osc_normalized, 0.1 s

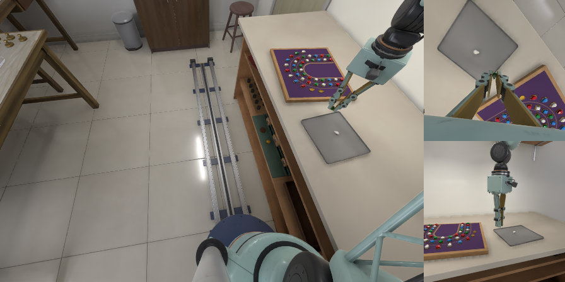R 700 21 79, -1 -2 -100, 21 98 -2, 11. Base. Camera 36 242 625, 41 23 -88, 50 -87 0

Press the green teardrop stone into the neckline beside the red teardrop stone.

[0.106, 0.091, 0.004, 0.015, -0.004, -0.170, 1.00, 0.000, 0.000, 0.000]
